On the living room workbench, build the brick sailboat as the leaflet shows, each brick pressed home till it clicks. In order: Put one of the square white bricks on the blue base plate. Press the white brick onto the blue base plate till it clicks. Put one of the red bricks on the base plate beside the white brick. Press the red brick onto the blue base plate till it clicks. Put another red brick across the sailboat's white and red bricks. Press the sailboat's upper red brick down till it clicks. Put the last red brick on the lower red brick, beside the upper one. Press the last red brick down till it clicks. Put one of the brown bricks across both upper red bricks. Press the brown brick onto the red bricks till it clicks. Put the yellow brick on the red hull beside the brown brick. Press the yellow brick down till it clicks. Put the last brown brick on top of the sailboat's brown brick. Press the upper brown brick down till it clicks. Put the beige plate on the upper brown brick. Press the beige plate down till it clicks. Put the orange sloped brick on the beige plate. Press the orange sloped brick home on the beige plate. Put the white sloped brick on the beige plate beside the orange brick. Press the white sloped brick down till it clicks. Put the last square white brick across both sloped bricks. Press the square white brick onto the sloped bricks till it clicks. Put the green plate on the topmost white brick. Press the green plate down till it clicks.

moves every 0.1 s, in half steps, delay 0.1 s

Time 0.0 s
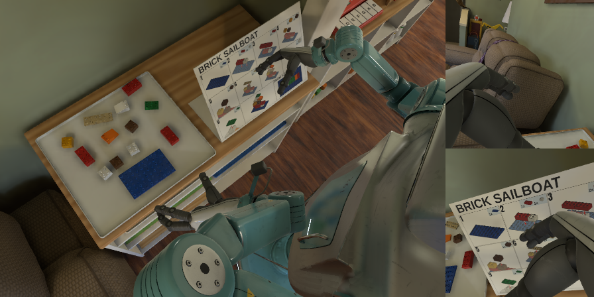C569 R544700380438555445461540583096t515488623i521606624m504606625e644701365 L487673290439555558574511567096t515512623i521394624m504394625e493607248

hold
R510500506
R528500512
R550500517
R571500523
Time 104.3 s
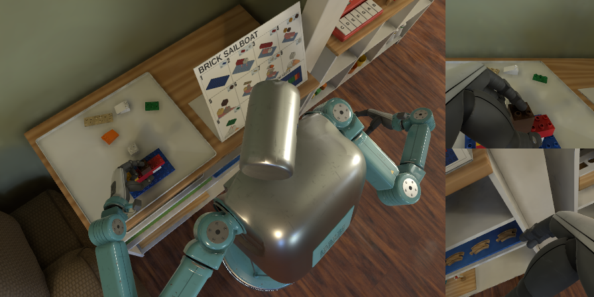C569 R638774377425555464485540591096t515488623i521606624m504606625e645737310 L454740322559563550563503422021t515479624i518429625m506457574e465721212

L504516499
L504506501i495499500
L504506501i495499500
L502508500i496499500
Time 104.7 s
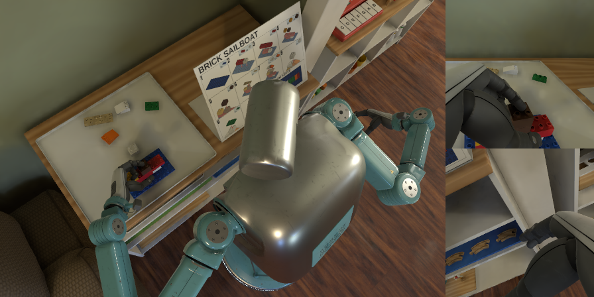C569 R637775377425555464485540591096t515488623i521606624m504606625e645737310 L454739322559563550563502422022t515479624i516428625m506456574e466721212

Li496499500
hold
hold
L500500498t500501500i496498500
L500488498
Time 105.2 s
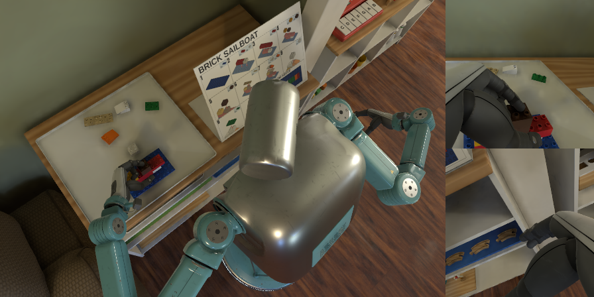C569 R637774377425555464485540591096t515488623i521606624m504606625e645737310 L454739322560563549562502422022t515479624i515428625m506456574e465721212

L496472503
L493454507498502500500i500501500
L479436520496506503500i501501500
L461424533495512505500
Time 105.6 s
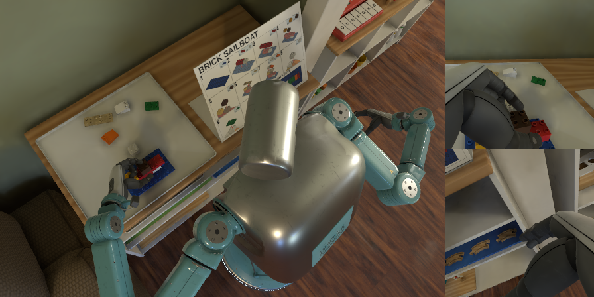C569 R637774377425555464485540591096t515488623i521606624m504606625e645737310 L454734322560564548562500422023t515480624i514426626m506456574e463720213

L445426548495516507500
L433434558495516509500
L424448565495514509500
L420464570495514509500
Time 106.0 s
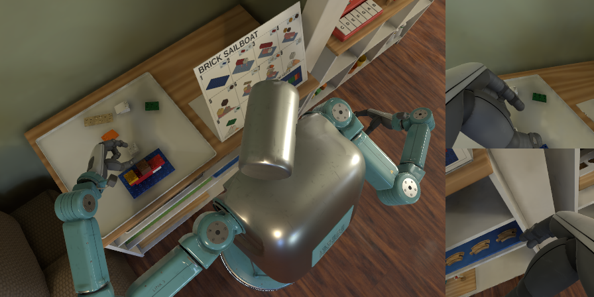C569 R637774377425555464485540591096t515488623i521606624m504606625e645737310 L443719331561569539554500416023t515480624i515426626m506456574e447714227

L417484573497514509500e445464598
L413500575497514509500e457468598
L415516575497512509500
L417532573495512509500
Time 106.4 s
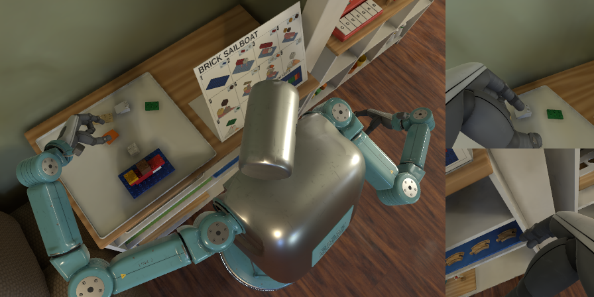C569 R637774377425555464485540591096t515488623i521606624m504606625e645737310 L426714346561573530544500410023t515480624i515426626m506456574e435706249

L422548570495512509500
L426560567497512509500
L434572564498512511500
L443580558498512511500
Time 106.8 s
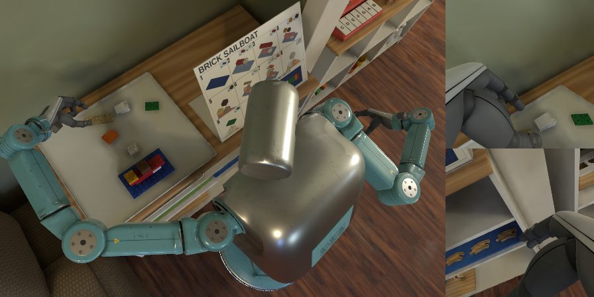C569 R637774377425555464485540591096t515488623i521606624m504606625e645737310 L409722360560577522535500406023t515480624i515426626m506456574e430706273

L456586550498512511500
L470586539497512509500
L486572527
L498552514499502504500
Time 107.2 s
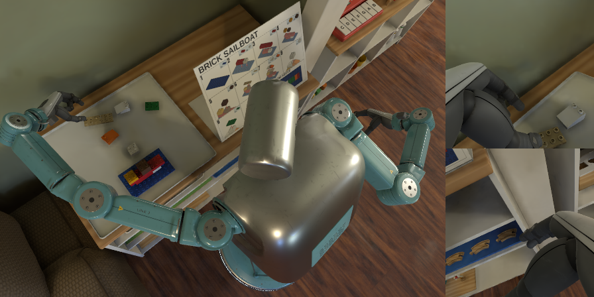C569 R637774377425555464485540591096t515488623i521606624m504606625e645737310 L400740371557581515525500403023t515480624i515426626m506456574e432711296

L501528504
hold
hold
hold
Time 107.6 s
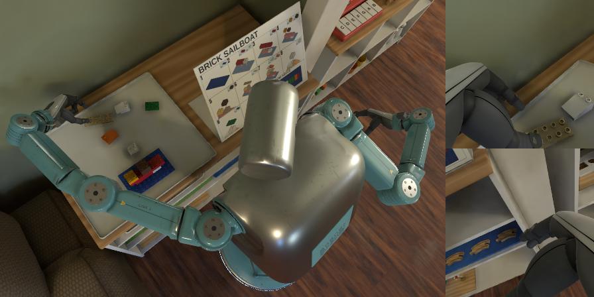C569 R637774377425555464485540591096t515488623i521606624m504606625e645737310 L400747373556582514524500403023t515480624i515426626m506456574e432714298

L507512503e497500492
L515526506e493508481
L521540507e491518473
L523548506500500498500e494524475
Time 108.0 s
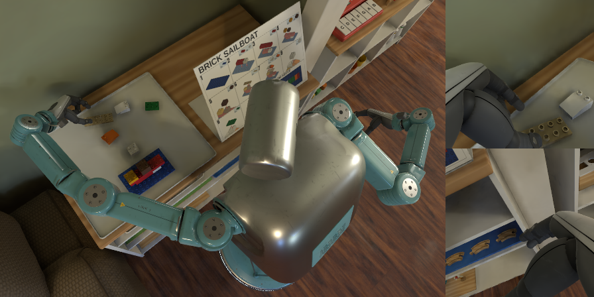C569 R637774377425555464485540591096t515488623i521606624m504606625e645737310 L402750374555582514524500403023t515480624i515426626m506456574e432715296

L517544505
L511534502
L504518501
hold
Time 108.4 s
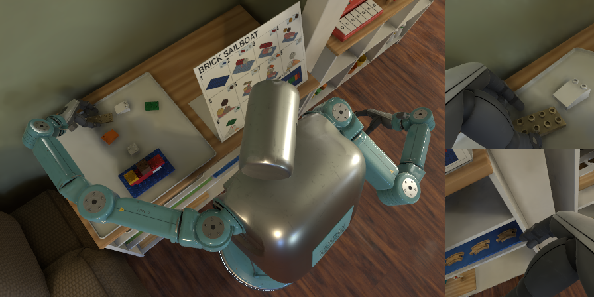C569 R637774377425555464485540591096t515488623i521606624m504606625e645737310 L405758375556582514524500403023t515480624i515426626m506456574e431719293

L500500500
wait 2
Lt500495500i500507500
hold
Lt500495500i500507500
Lt500496500i501507500
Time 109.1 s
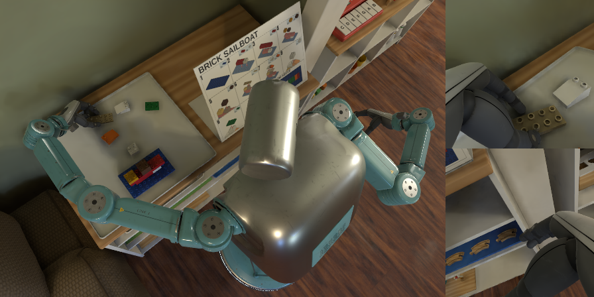C569 R637774377425555464485540591096t515488623i521606624m504606625e645737310 L405759375556582514524500403016t515476624i515432626m506456574e431720293

Lt500496500i501507500
Lt500496500i501507500
Lt500498500i500504499
Lt500494499i501508498m500500499
